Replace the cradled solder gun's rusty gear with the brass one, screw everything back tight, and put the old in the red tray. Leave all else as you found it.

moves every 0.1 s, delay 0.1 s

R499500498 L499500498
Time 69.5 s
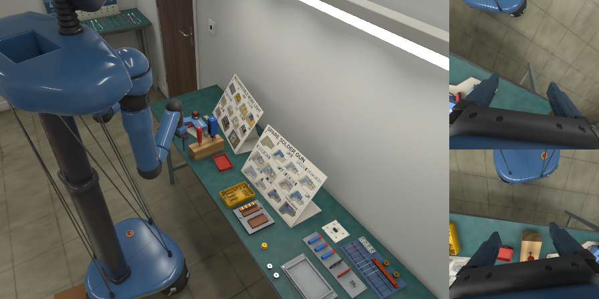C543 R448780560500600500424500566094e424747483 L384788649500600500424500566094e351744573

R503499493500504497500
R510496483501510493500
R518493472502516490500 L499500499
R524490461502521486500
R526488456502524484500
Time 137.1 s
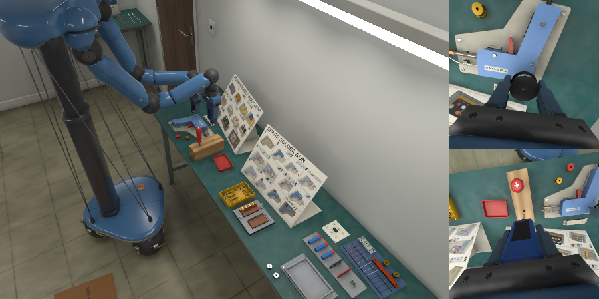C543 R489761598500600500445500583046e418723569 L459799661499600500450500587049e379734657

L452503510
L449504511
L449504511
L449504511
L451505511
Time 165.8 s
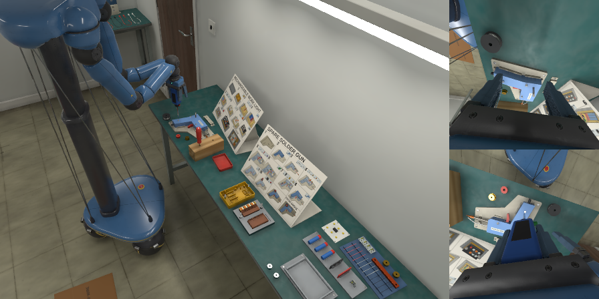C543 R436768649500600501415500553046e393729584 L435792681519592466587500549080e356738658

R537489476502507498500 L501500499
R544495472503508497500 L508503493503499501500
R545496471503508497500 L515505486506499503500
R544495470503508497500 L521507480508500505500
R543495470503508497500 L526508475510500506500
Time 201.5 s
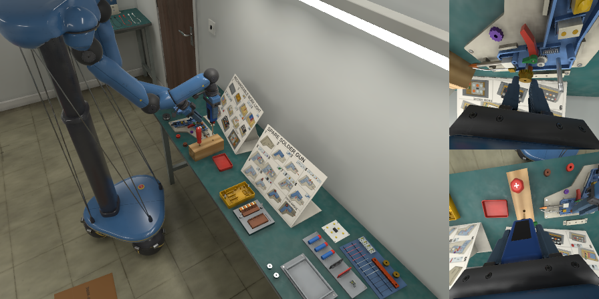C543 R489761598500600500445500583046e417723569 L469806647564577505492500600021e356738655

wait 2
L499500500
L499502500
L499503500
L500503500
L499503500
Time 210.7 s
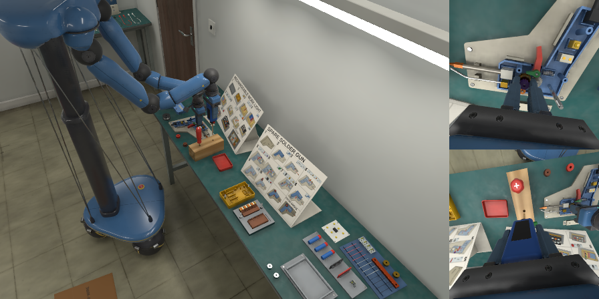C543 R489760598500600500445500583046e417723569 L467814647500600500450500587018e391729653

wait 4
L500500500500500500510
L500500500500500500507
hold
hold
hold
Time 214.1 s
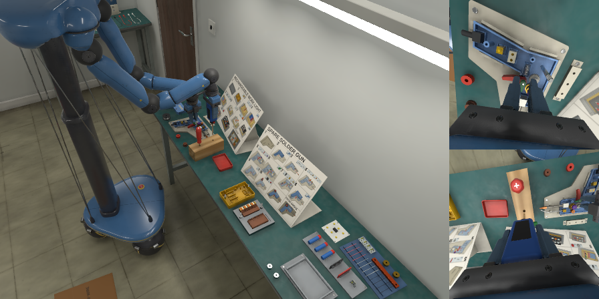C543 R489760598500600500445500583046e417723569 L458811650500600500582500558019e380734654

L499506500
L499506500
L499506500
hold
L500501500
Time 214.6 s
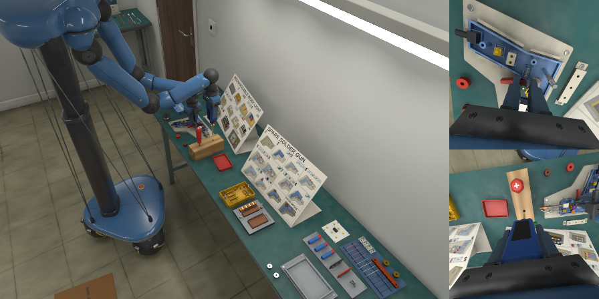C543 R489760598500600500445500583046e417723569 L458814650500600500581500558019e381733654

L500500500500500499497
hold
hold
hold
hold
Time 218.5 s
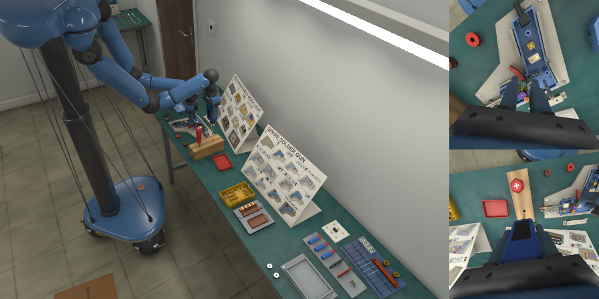C543 R489760598500600500445500583046e417723569 L456808648500600500526500597032e377735654

L495498500500516501500
L497499500500508500500
hold
hold
hold
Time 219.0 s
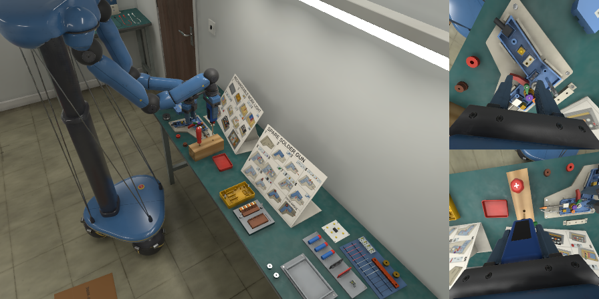C543 R489760598500600500445500583046e417723569 L454808648500600500550500586044e375735654

hold
L494498511
L488495523
L481494535
L477493543500501500536
L476494547500506500500
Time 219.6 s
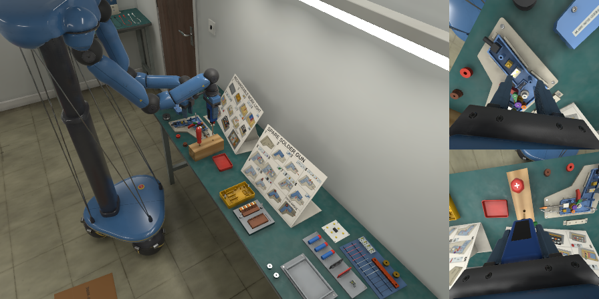C543 R489761598500600500445500583046e417723569 L448806660500600500550500586044e369736656

L476496547500512500500
L476498547501518500500
L476499547501522500500
L476500547501524500500
L478501545501523500500
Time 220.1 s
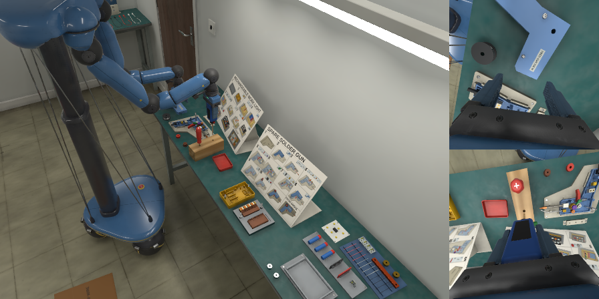C543 R489760598500600500445500583046e417723569 L434804686500600499574500567080e360738658

L484506533501517501500
L490511519501510501500
L496508508
L499503502
hold
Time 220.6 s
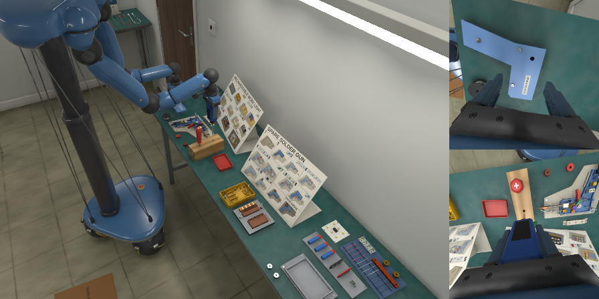C543 R489760598500600500445500583046e417723569 L428807698500600500587500550080e359738660

L499499500500500500500
hold
hold
L500500500
hold
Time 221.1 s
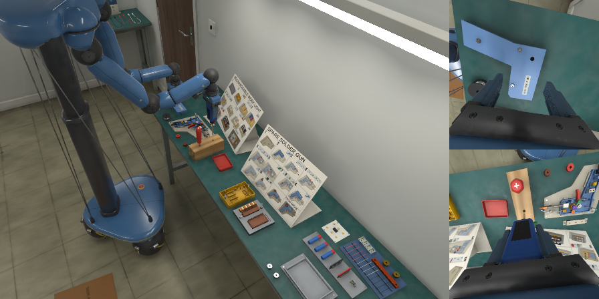C543 R489760598500600500445500583046e417723569 L428808698500600500587500550080e359738660

L500501500500500500497
L500508500
L500515500
L500520500
L500522500500501499500
L500518500
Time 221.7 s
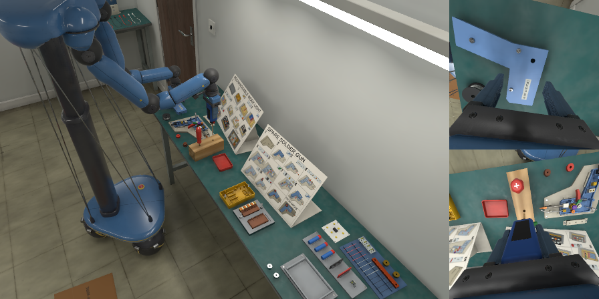C543 R489760598500600500445500583046e417723569 L428814698499600500587500550077e360738660

L499512500
L499506500
hold
L500499500
hold
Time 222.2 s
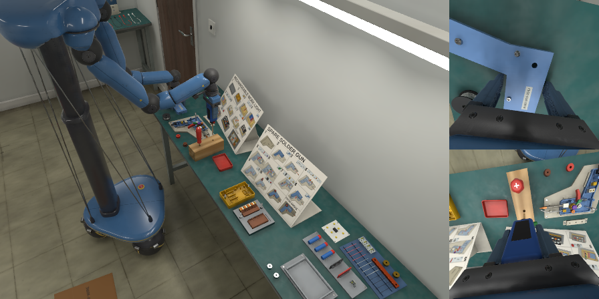C543 R489760598500600500445500583046e417723569 L428820698500600500587500549077e361738661

L500499500500500500460
L500499500500500500460
L500500500500500500460
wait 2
L499499500500500500460
L499499500500500500490
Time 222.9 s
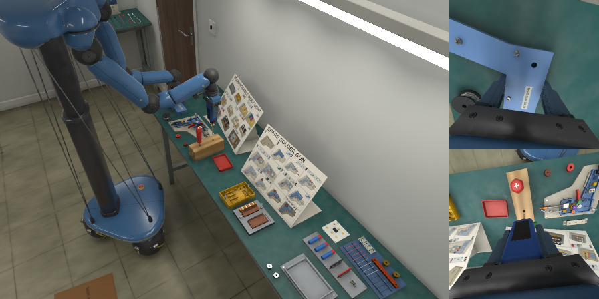C543 R489760598500600500445500583046e417723569 L428820699500600500587500549065e361738661

L500499500500500500490
L500499500500500500490
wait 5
L499496500
L499491500
L499481499
L500471499
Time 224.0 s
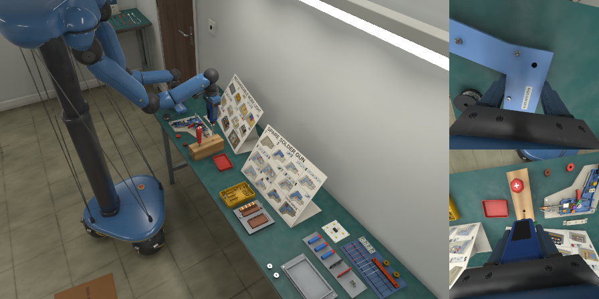C543 R489761598500600500445500583046e417723569 L428819699500600500587500549065e361738661

L500467500
L500468499
L505474492
L511481484
L518489475
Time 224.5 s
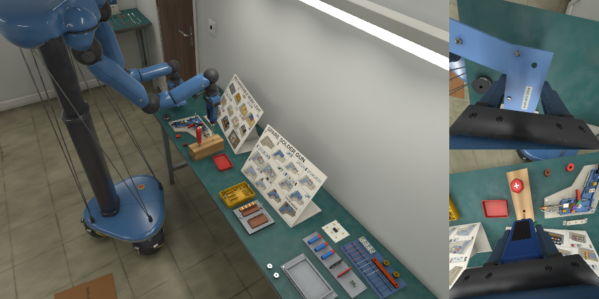C543 R489760598500600500445500583046e417723569 L429802697500600500587500549065e358738659

L524496468
L526498465
L526498465
L525498465
L525498465
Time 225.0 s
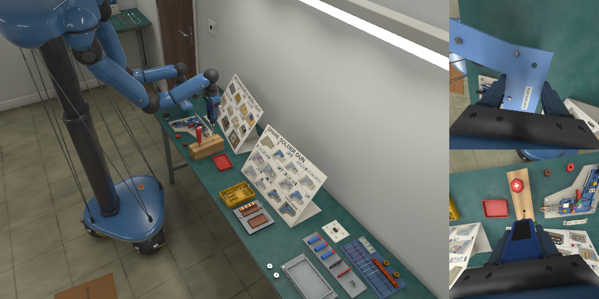C543 R489760598500600500445500583046e417723569 L442799680500600500587500549065e365737659

L526498465
L526498465
L525497465
L524498466
L522500469500499500500
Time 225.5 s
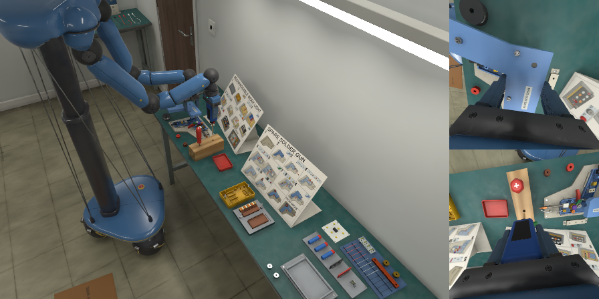C543 R489760598500600500445500583046e417723569 L456798661500600500587500549065e376735657

L518503475
L510508486
L502512496
L499508500
hold
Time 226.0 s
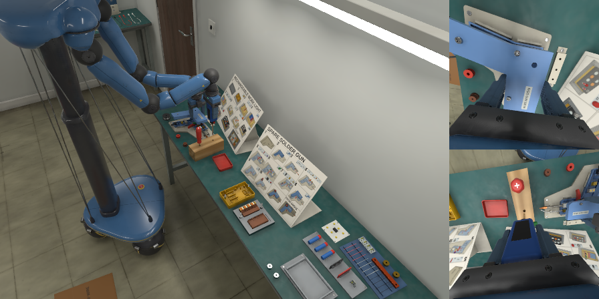C543 R489761598500600500445500583046e417723569 L464802650500600500587500550065e385732654

hold
hold
hold
L499501500
L499503501500501500500
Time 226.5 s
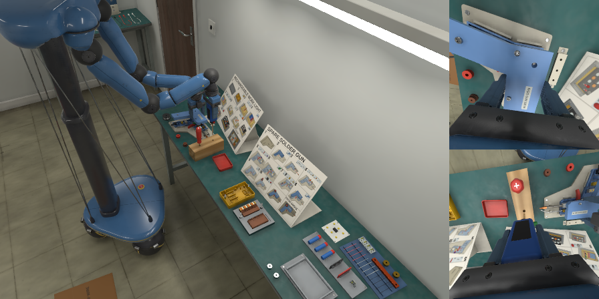C543 R489761598500600500445500583046e417723569 L464802650500600500587500550065e385732654

L499504501
L500504500
L500504500
L499504500
L499504500
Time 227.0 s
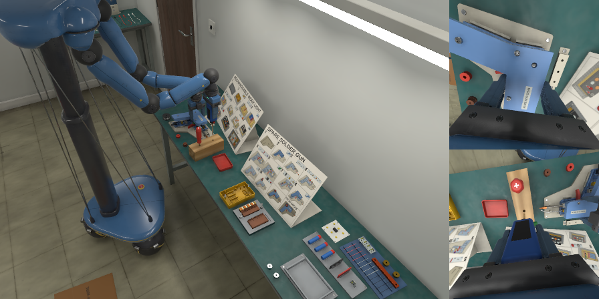C543 R489760598500600500445500583046e417723569 L464805650500600500587500549065e385732654

L499505500
L500505500
L500504500
L499504500
L499505500
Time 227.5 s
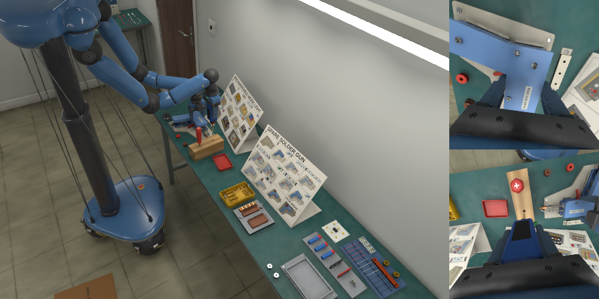C543 R489760598500600500445500583046e417723569 L464808650500600500587500549065e386732654

L499506499
L499499500
hold
hold
hold
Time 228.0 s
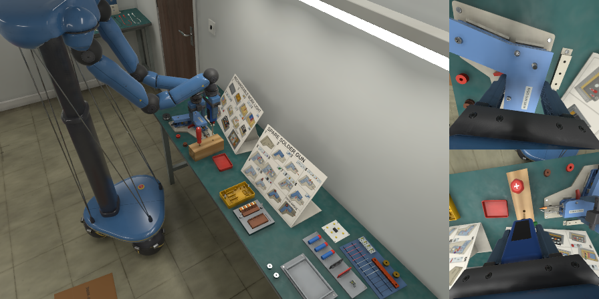C543 R489761598500600500445500583046e417723569 L464808650500600500587500549065e386732654

hold
hold
L499495499
L499492499
L499491499
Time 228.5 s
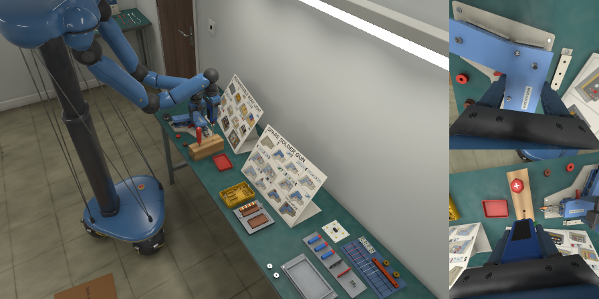C543 R489760598500600500445500583046e417723569 L464807650500600500587500549065e386732654

L500491500
L499491500
L499491499
hold
L500498500
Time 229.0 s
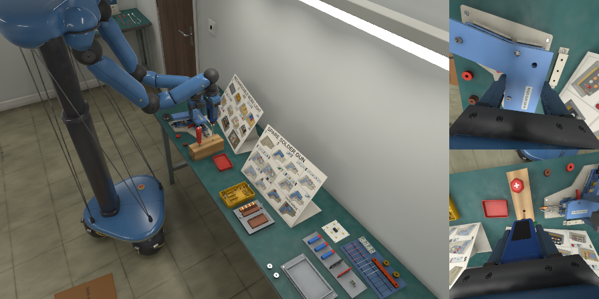C543 R489761598500600500445500583046e417723569 L464803650500600500587500549065e385732654

hold
hold
L500501501
L500502501
L500503501
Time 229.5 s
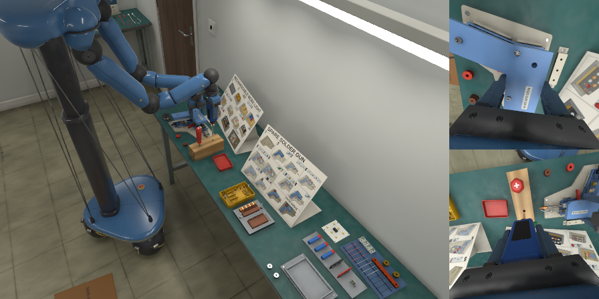C543 R489761598500600500445500583046e417723569 L464803650500600500587500549065e385732654

L500502500
L500501500
hold
hold
L499499500
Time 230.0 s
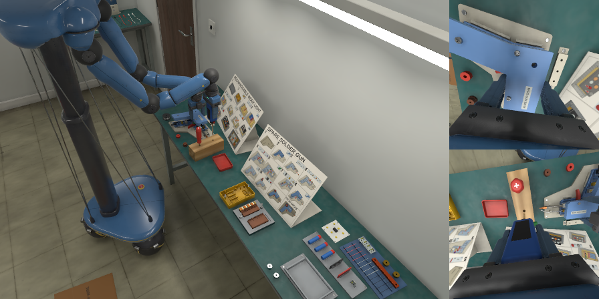C543 R489761598500600500445500583046e417723569 L464804650500600500587500549065e385732654

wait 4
L499500499
L499502499
L499504500
L500504500
L500503500
L500503500
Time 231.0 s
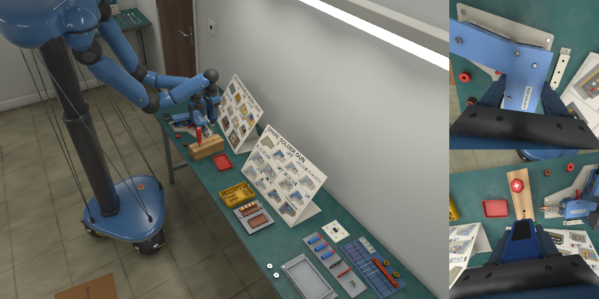C543 R489760598500600500445500583046e417723569 L464806650500600500587500549065e386732654

L499504500
L499504500
L499504500
L500504500
L500504500
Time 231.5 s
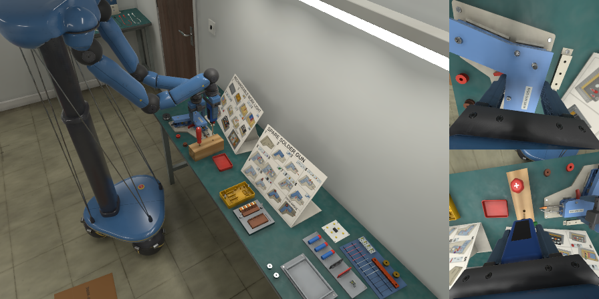C543 R489761598500600500445500583046e417723569 L464808650500600500587500549065e386732654

L500504500
L499504500
L499502500
hold
hold
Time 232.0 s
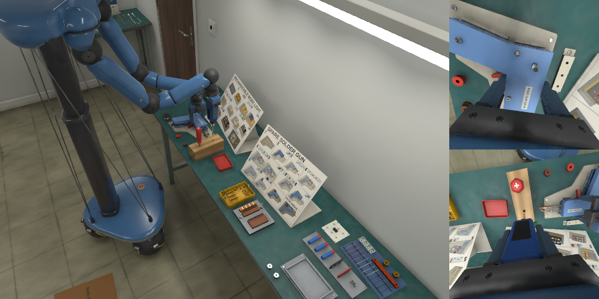C543 R489761598500600500445500583046e417723569 L464811650500600500587500549065e387731654

hold
L500500500500499500500
L499500500
L498499500
L498499499
hold
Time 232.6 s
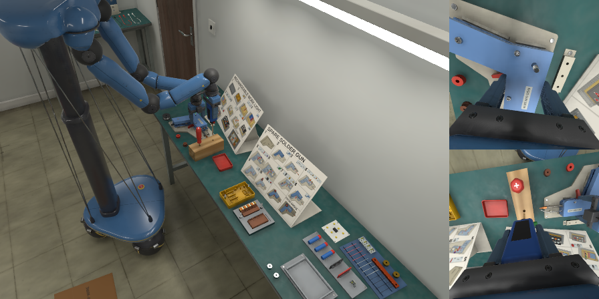C543 R489761598500600500445500583046e417723569 L464811650500600500587500550065e387731654

L500500499
L501500499
L501499500
L500499501
L499499501
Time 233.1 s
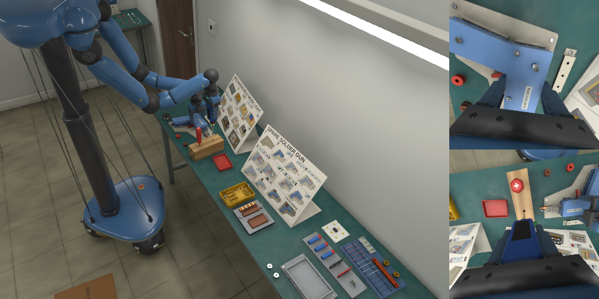C543 R489760598500600500445500583046e417723569 L464811650500600500587500550065e387731654

L498499501
L498500499
L499500498
L500499499
L501499500
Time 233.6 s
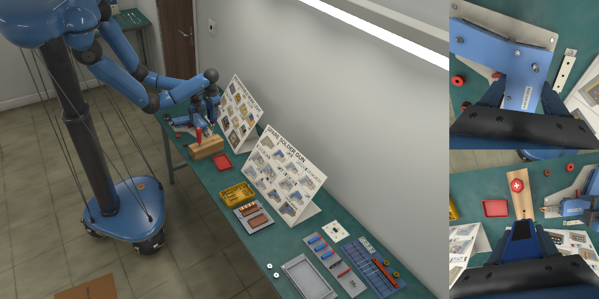C543 R489761598500600500445500583046e417723569 L464811650500600500587500550065e387731654

hold
L500499501
L499499501
L498500500
L498500499
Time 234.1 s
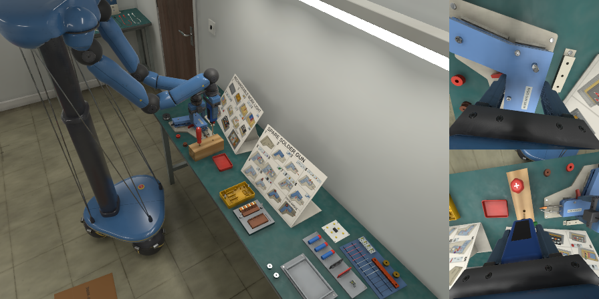C543 R489760598500600500445500583046e417723569 L464811650500600500587500550065e387731654

hold
L500499499
hold
L501499500
L500499501
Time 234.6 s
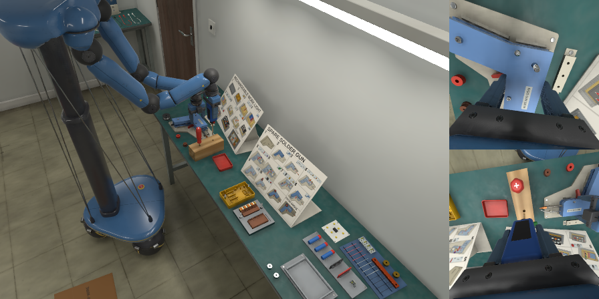C543 R489760598500600500445500583046e417723569 L464811650500600500587500550065e387731654

L499499501
L498500501
L498500499
hold
L500499499
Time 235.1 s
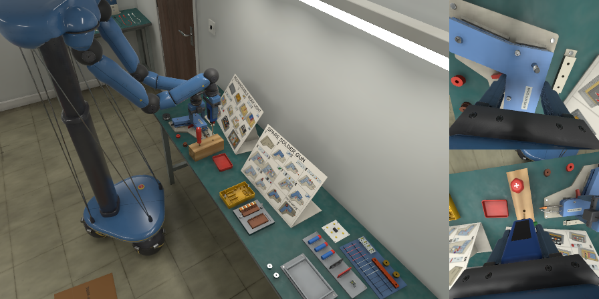C543 R489761598500600500445500583046e417723569 L464811650500600500587500550065e387731654

L501499499
L501499500
L500499501
L499500501
L499501500
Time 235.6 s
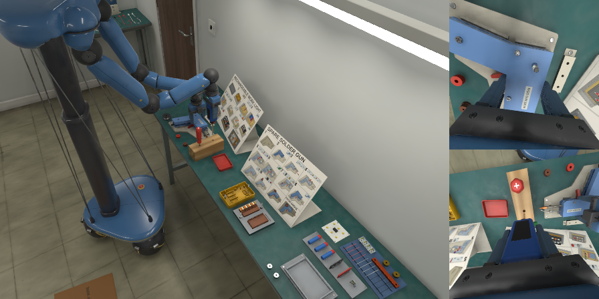C543 R489760598500600500445500583046e417723569 L464811650500600500587500550065e387731654

L499502499
L499502500
L499501500
hold
hold
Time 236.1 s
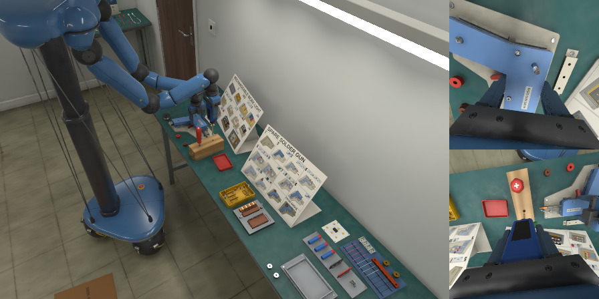C543 R489761598500600500445500583046e417723569 L464813650500600500587500550065e387731654

L500500500
L500501500500501500500
L499502500
L499502500
L500502500
L500503500
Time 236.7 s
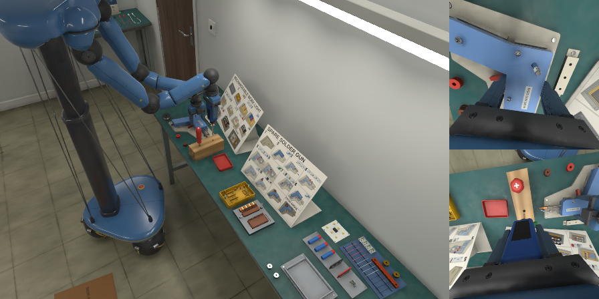C543 R489761598500600500445500583046e417723569 L464814650500600500587500549065e387731654

hold
hold
hold
R496501508505497496500
R491502516511493492500
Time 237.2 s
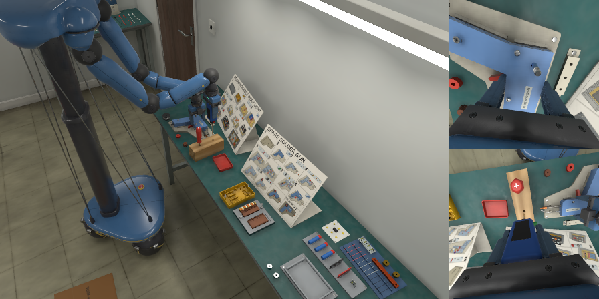C543 R489760598500600500445500583046e417723569 L464814650500600500587500549065e388731654

R483502517517489489500
R477501515521486488500 L499502500501500500514
R470500506523483488500
R464499496522482488500 L499500500
R460500487521482488500 L499489500
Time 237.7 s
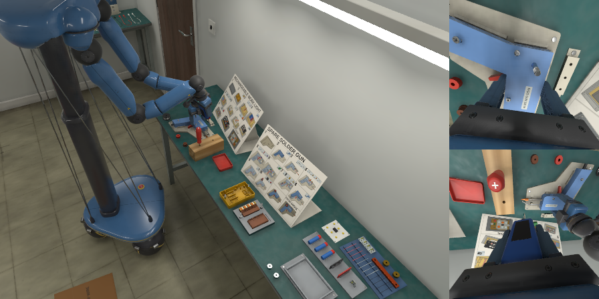C543 R479762605515593534426488566046e399733560 L464814650500600500587500549065e388731654

R459502483521481488500 L499476500500500500519
R458506483521482487500 L498462498
R460511486520483486500 L495454495499503501500
R466521494520486484500 L492453486495516501500
R473528501519490485500 L489456477490529501500
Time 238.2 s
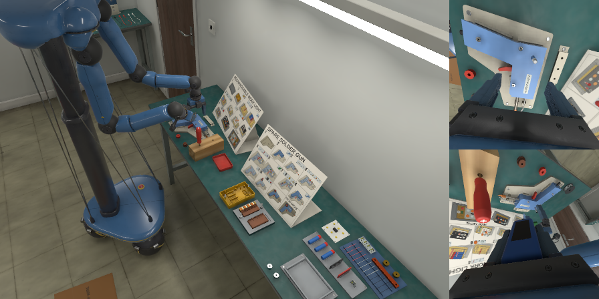C543 R457765597516567573406489532046e368738549 L463799649500600499588500547084e384732654

R482527505514494489500 L487458472488534500500
R491520505508497494500 L486459469488534499500
R497511503 L485467465489530498500
R499503501500499499500 L486476461490523498500
L487489456494513499500
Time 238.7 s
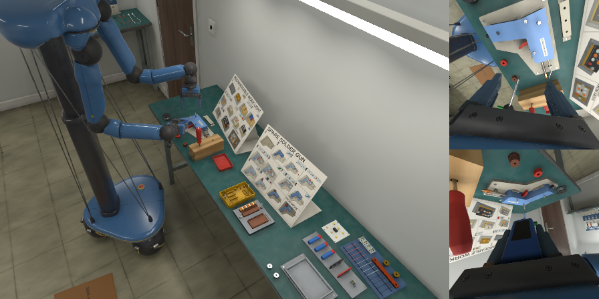C543 R448777599518546587402499520046e359737550 L456777634496598480600502492084e380734653

L488500455
L491510462499501500500
L496516473
L499521482
L501522487
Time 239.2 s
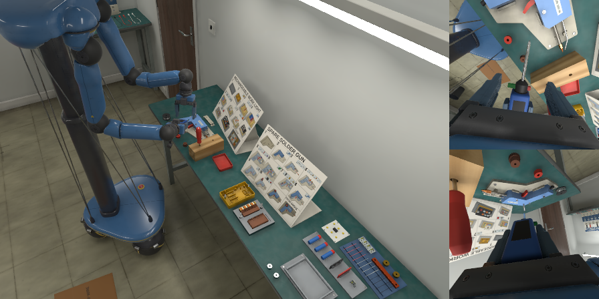C543 R448777599518546587402500520046e359737550 L451778613495597476598500480084e378734648

R500499500501500500500 L504514492
L507504496
L508500498
L507500498
L505499499
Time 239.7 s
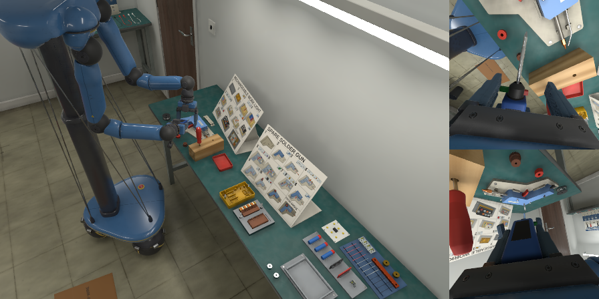C543 R449777599518545587402500520046e359737550 L454784609495597476598500480085e381733647

L502499500
hold
hold
L493493506
L488484512
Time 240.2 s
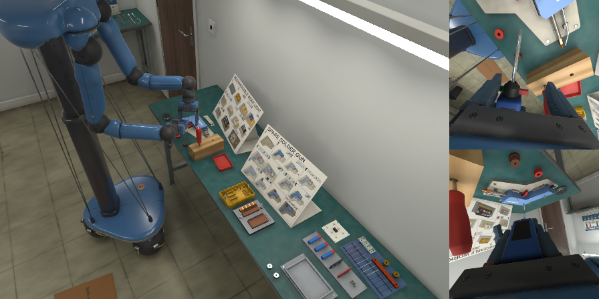C543 R448777599518545587402500520046e359737550 L455784609495597476598500480084e382733646

L491476522
L498474532
L505482542
L509494547500500500496
L508501548
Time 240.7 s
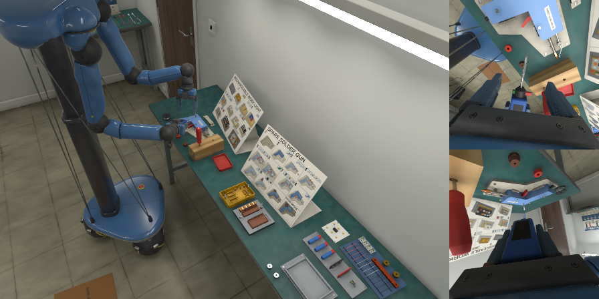C543 R448777599518545587402500520046e359737550 L453773625495597475598499480084e379734651

R501498502499501501500 L503504548501498500500
R503495511493502503500 L495508546500490500500
R506492521486502507500 L487513543498483499500
R510490531479504511500 L481516541497480498500
R513487538474506512500 L479518541497479498500
